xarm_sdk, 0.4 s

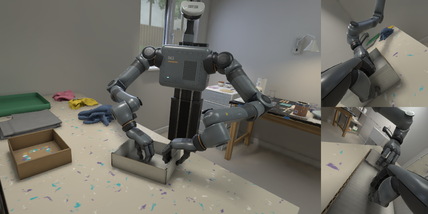R 530 -12 21, 3 9 -100, 11 99 10, 15, tips 17 31 123, 25 63 125, 6 63 124, -14 63 121. L 520 117 40, 1 -28 -96, -1 96 -28, 20, tips 16 -29 122, 25 -65 124, 6 -66 124, -15 -68 120. Base. Camera 1173 293 482, -89 -34 -31, -38 92 7
right.set_servo_cartesian([530.1, -11.5, 20.8, 174.5, 1.0, 173.5])
right.set_gripper_position(136)
right.move_thumb(17.0, 31.1, 123.2)
right.move_index(25.0, 63.2, 124.8)
right.move_middle(5.6, 62.7, 124.4)
right.move_ring(-14.0, 63.1, 120.7)
left.set_servo_cartesian([519.9, 117.3, 40.3, -164.0, 0.4, -179.5])
left.set_gripper_position(180)
left.move_thumb(16.1, -28.8, 122.0)
left.move_index(25.2, -65.2, 123.8)
left.move_middle(5.6, -66.0, 123.8)
left.move_ring(-14.5, -68.5, 120.3)
base.move(0.0, 0.0, 0.0)

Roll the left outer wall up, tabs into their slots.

right.set_servo_cartesian([529.3, -15.0, 0.9, 174.3, 0.2, 173.6])
right.set_gripper_position(253)
right.move_thumb(15.1, 18.8, 124.9)
right.move_index(24.7, 63.9, 124.8)
right.move_middle(5.6, 62.9, 124.4)
right.move_ring(-14.3, 63.1, 120.7)
left.set_servo_cartesian([521.9, 121.3, 24.5, -170.2, 0.1, -179.3])
left.set_gripper_position(14)
left.move_thumb(18.1, -39.3, 119.6)
left.move_index(25.1, -57.8, 121.8)
left.move_middle(5.6, -62.0, 122.8)
left.move_ring(-14.7, -68.3, 120.3)
